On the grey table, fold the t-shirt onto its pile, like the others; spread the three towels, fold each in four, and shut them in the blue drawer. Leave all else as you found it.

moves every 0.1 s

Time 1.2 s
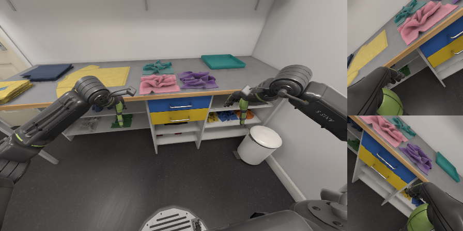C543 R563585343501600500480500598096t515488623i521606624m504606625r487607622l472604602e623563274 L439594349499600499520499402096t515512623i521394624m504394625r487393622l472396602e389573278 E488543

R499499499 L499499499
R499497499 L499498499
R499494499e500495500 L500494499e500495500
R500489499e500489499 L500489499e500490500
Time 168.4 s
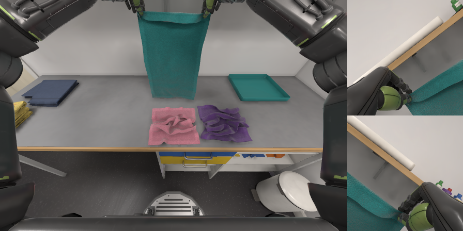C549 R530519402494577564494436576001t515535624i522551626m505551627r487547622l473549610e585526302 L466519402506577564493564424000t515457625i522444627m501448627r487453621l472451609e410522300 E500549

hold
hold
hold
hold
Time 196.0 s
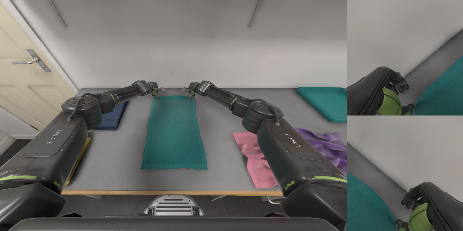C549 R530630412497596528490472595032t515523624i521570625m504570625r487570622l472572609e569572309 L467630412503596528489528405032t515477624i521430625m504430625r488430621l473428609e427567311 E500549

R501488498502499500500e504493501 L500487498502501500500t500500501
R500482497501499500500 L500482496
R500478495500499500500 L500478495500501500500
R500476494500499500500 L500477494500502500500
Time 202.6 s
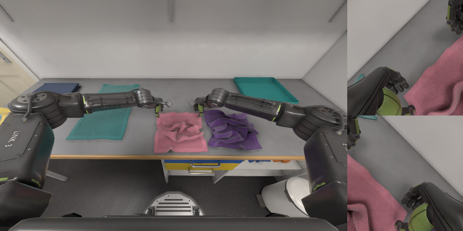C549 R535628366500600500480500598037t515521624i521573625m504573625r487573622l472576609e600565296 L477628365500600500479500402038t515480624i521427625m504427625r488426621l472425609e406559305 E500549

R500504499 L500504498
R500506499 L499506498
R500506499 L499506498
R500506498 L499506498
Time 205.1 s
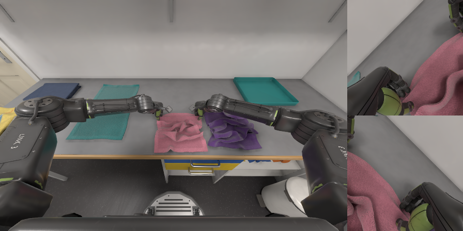C548 R535634365500600500480500598019t515525624i521559625m504560625r487553622l472558609e600569296 L477634363500600500479500402015t515471625i521440626m504442626r488443622l472443610e406563305 E500549

Ri500495500m500496500r500494500l501495500 Li500506500m500506500r500505500l501506500
Ri500496500m500496500l500495500 Li500506500m500506500r500505500l501506500
Ri500495500m500496500l500495500 Li500507500m500506500r500505500
Ri500494499m500496500l500495500 Li500507499m500506500r500505500
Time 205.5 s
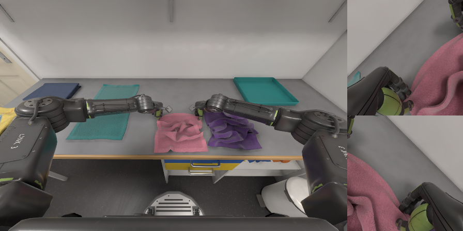C549 R535634365500600500480500598015t515525624i521554626m504555625r487547622l472552609e600569296 L477634363500600500479500402008t515469625i521446626m504448626r488449622l473450610e406563304 E500549

Ri500494499m500496500 Li500507498m500506499
Ri500495499m500495500 Lt502481495i499510496m501505497
Ri500496499m500496500 Lt504465485i498517491m501509494
Rm500495500 Lt506454474i497523487m501512492
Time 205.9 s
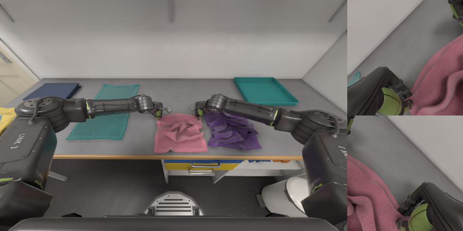C549 R535634365500600500480500598009t515525624i522548625m504550625r487547622l472549609e600569296 L477634363500600500478500402000t515466624i521451625m504451625r488453622l473450610e406563304 E500549

Rt501511498i499497499m500499499 L499502498t506456475
Rt503529492i498489495m500495497
Rt505543481i497481490m501491494 Lm500513493
Rt506544478i497478488m501489494 Li496525487
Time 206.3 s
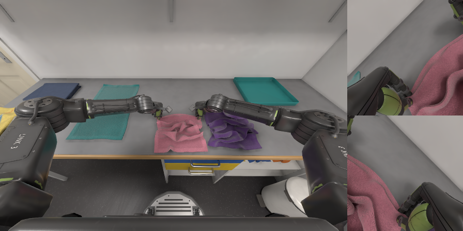C548 R535634365500600500480500598002t516531624i521547625m505549624r487547622l472549609e600569296 L477634363500600500479500402000t516464624i522450625m505450625r488453622l473450610e406563304 E500549

Rt505543477i497476487m500488494 Lm500514493
Lt506457475
Rt505544476i497475486m501486493 Lt506456475i496525486m501515492
R501498498m500486493 L499498498t506455474
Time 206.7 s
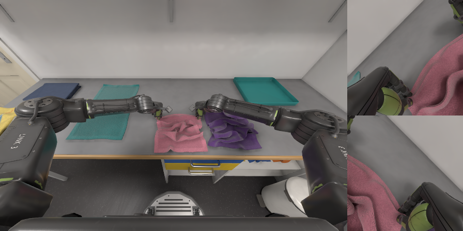C548 R535634365500600500480500598001t516532624i521547625m505549625r487547622l472549609e600569296 L477634363500600500479500402000t515465624i522452625m504452625r488453622l473450610e406563304 E500549

R501490498 L499490498
R501482498t506545475e503488501 L499482498
R500477497m501486492 L498476498e495486499
R501474496 L498474497e497484500
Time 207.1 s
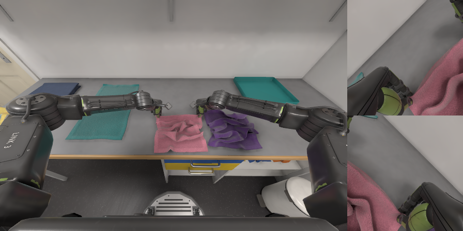C549 R536627364500600500480500598001t516532624i521548625m505548625r487547622l472549609e602564295 L476627362500600500479500402000t516464624i522451625m504451626r488453622l473450610e404559304 E500549

R501472496 L498472497e495485498
R501472495501500500500 L499471496501500500500e495486498
R500470495502500500500 L498469497502499499500e495486498
R501471492502501500500 L498471494502499499500e494487496
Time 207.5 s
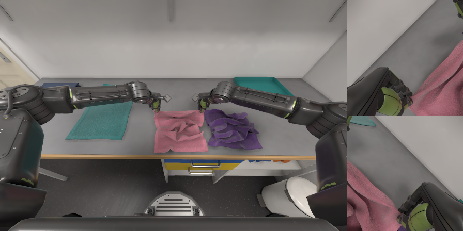C549 R536615362500600501480499598001t516532624i521548625m504548625r487547622l472549609e604559294 L475615361500600501479501402000t516464624i522451625m504451626r488453622l473450610e402552303 E500549

R501468493503501500500 L499468493503499499500
R500471491502501500500i497475486 L498470492502499500500
R501471491502501501500 L498471492502499500500
R501473490502501501500 L499473492502499500500
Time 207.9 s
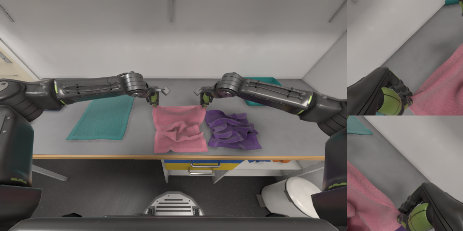C549 R537603359499600505482495598001t516532624i521548625m504548626r487547622l472549609e607554292 L475603359501600505481505402000t516463624i522451625m504451626r488453622l473450610e399547301 E500549

R500475490502501500500 L499475491502499499500
R500477491502501500500 L498478492
R500479492 L498480492501500500500e497488496
R500486493501500500500 L499486494501500500500
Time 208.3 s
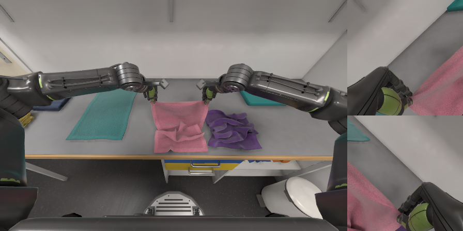C549 R537593356499600508483492598001t516533624i521548625m504548626r487547622l472549609e609551290 L474593356502600508482508402000t516463624i522451625m504451626r488453622l473450610e397542299 E500549

R500493496 L500493497
hold
hold
hold
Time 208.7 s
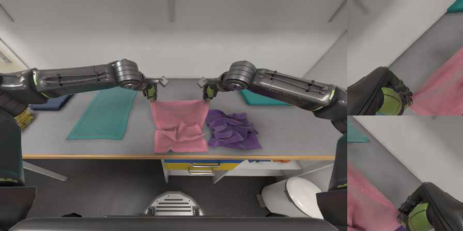C549 R537591355499600509483491598001t516533624i521548625m504549626r487547622l472549609e609550290 L474591356502600508482508402000t516463624i522451625m504451626r488453622l473450610e397541298 E500549

hold
hold
R500499499
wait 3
R500490494 L500490494501500500500
R500480490 L500480490
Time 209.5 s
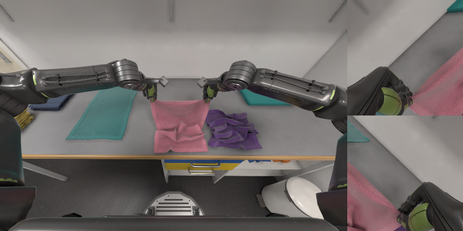C549 R537590354499600509483491598001t516533624i521548625m504549626r487547622l472549609e609549290 L474590355502600508482509402000t516463624i522451625m504451626r488453622l473450610e397540298 E500549

R501474487501500500500 L500474487501500500500
R500473486e504487495 L500474486501500500500
R500472486501500500500e503485495 L500472485
R500471485501500500500 L499470485501500500500
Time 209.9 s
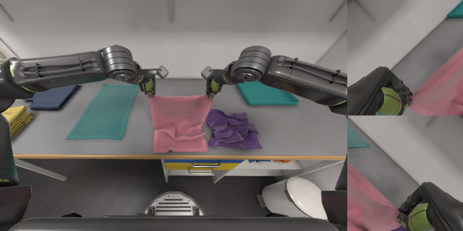C549 R537578349499599510483490598001t516533624i521548625m504549626r487547622l472549609e611544288 L474578349502599510482510402000t516463624i522451625m504451626r488453622l473450610e395535296 E500549

R499468484 L499469484
R499467483501500500500 L499468483501500500500e497482492
R499466482 L498467482e497481491
R499466481501500500500 L498466481501500500500e498483491
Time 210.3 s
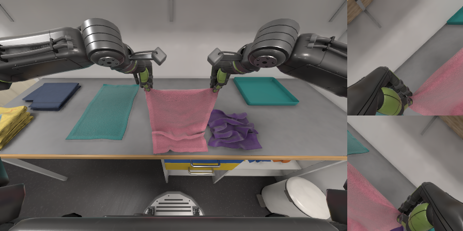C549 R537564342498599512484488598001t516533624i521548625m504549626r487547622l472549609e611538286 L474564343502599512482512402000t516463624i522451625m504451626r488453622l473450610e394528293 E500549

R498466481 L498465480501500499500
R498464481501500500500 L498464480501500499500
R497463480501499500500 L497463480501500500500i496526485
R497462479 L496462479
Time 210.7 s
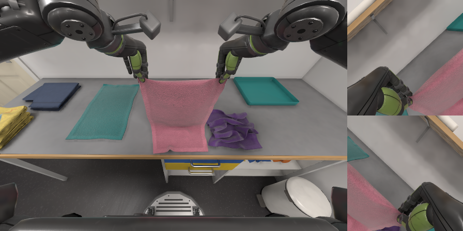C549 R536549334498599514483486598001t516533624i521548625m504549626r487547622l472549609e611530284 L473549335503599514482514403000t516463624i522451625m504451626r488453622l473450610e393521288 E500549

R496459478500499500500 L495460478500501500500
R495458478e492475496 L495458478e500481487
R493458478500499500500 L494457478500501500500e501480486
R492458478 L493459478500502500500e501483487
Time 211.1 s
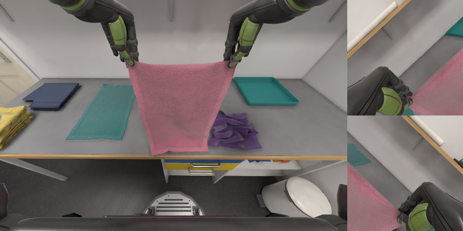C549 R534531325498599514482486597001t516533624i521548625m504549626r487547622l472549609e607520283 L471531326503599514481514403000t516463624i522450625m504451626r488453622l473450610e393513283 E500549

R492463479500499500500 L491464479
R491468480 L490468479500501500500
R491476481500499500500 L490475481
R490482482e492483493 L490482483500501500500
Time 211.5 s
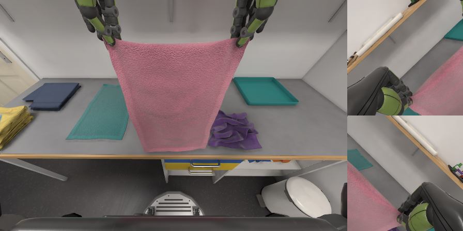C548 R530517317498599514481486597001t516533624i521548625m504549626r487547622l472549609e602511282 L467517317503599514480514403000t516463624i522450625m504451626r488453622l473450610e393508278 E500549

R489489484500499500500e495483489 L490489484
R488493485e494486492 L489494485
R488496486 L488496486
R487497488 L486496488500500501500
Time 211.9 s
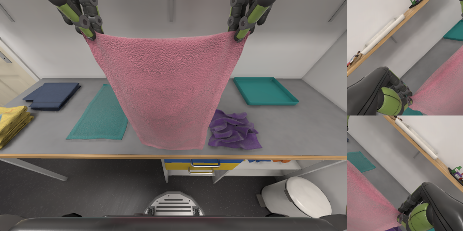C548 R525514311497599514480486597001t516533624i521548625m504549626r487547622l472549609e599505279 L462514311504599514479514403000t516463624i522450625m504451626r488453622l473450610e389508274 E500549

R486497489 L486497489
R486497490e492488496 L487498490
R487498491e494486491 L487498491
R489499492e494490493 L489499492
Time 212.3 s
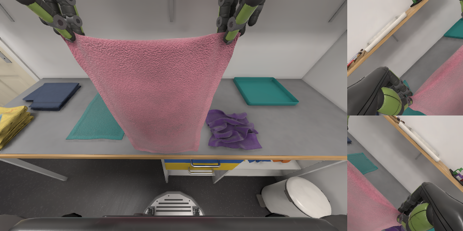C548 R519513307498599514480486597001t516533624i521548625m504549626r487547622l472549609e595500277 L456513307503599514479514403000t516463624i522450625m504451626r488453622l473450610e386510271 E500549

R494499495 L494499495
R499499498
L501499499
hold
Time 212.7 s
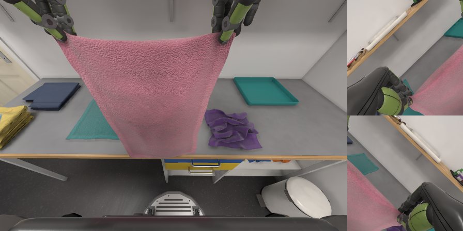C548 R517513306498599514480486597001t516533624i521548625m504549626r487547622l472549609e594498277 L454513306503599514479514403000t516463624i522450625m504451626r488453622l473450610e385511270 E500549

hold
hold
hold
hold
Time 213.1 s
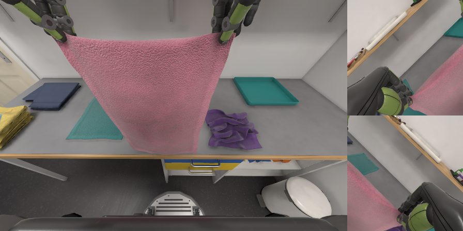C548 R517513306497599514480486597001t516533624i521548625m504549626r487547622l472549609e594499277 L454513306503599514479514403000t516463624i522450625m504451626r488453622l473450610e384511270 E500549

hold
hold
hold
hold
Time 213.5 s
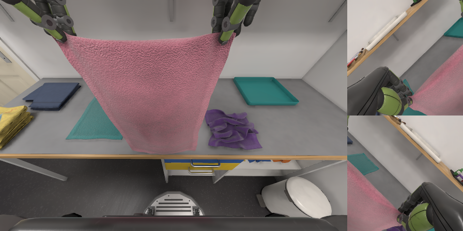C548 R517513306497599514480486597001t516533624i521548625m504549626r487547622l472549609e594499277 L454513306503599514479514403000t516463624i522450625m504451626r488453622l473450610e384511270 E500549

hold
hold
hold
hold
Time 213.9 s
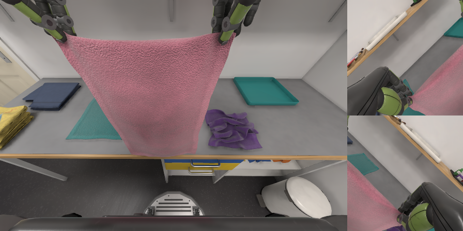C548 R517513306497599514480486597001t516533624i521548625m504549626r487547622l472549609e594499277 L454513306503599514479514403000t516463624i522450625m504451626r488453622l473450610e384511270 E500549

hold
hold
hold
hold
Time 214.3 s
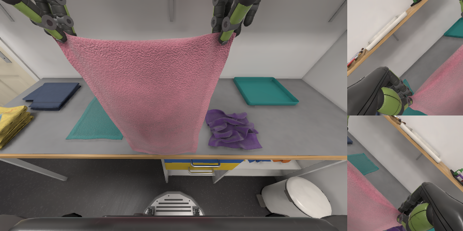C548 R517513306497599514480486597001t516533624i521548625m504549626r487547622l472549609e594499277 L454513306503599514479514403000t516463624i522450625m504451626r488453622l473450610e384511270 E500549

hold
hold
hold
hold
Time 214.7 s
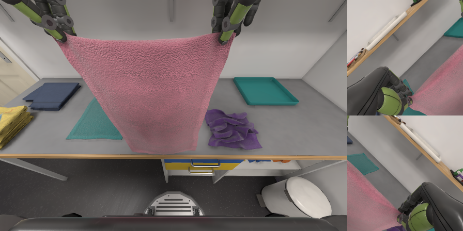C548 R517513306497599514480486597001t516533624i521548625m504549626r487547622l472549609e594499277 L454513306503599514479514403000t516463624i522450625m504451626r488453622l473450610e384511270 E500549

hold
hold
hold
hold
